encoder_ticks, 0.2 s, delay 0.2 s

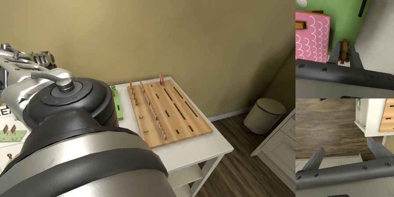R joints 115 5 -89 81 114 -97 77, 401 46 347, 0 0 -100, 0 100 0, 110. L joints 89 123 -117 43 111 -69 -3, -81 768 88, 1 5 -100, -99 17 0, 24. Torso joints 405. Base. Head 64 39. Camera 78 77 519, 34 70 -63, 90 -44 0
3356,2105,1033,2966,3347,948,2927,110,3066,3446,713,2539,3314,1265,2013,24,405,0,0,2048,2777,2491

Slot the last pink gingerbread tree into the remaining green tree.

3356,2106,1033,2966,3347,948,2927,110,3053,3448,727,2543,3316,1256,2014,24,405,0,0,2048,2777,2491
